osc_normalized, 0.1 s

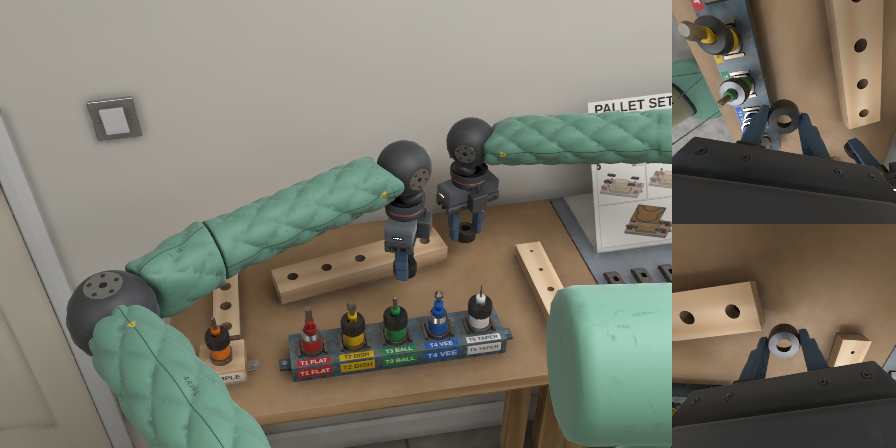R 862 -228 75, 1 0 -100, 9 -100 0, 41. L 751 -52 139, 0 0 -100, 83 -56 0, 41. Base. Camera -167 324 1041, 75 -21 -63, -32 -95 -7

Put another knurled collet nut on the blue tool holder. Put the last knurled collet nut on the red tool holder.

[-0.102, 0.080, 0.057, 0.002, -0.005, 0.111, 0.43, -0.019, 0.121, 0.045, 0.002, -0.003, 0.109, 0.43, 0.000, 0.000, 0.000]
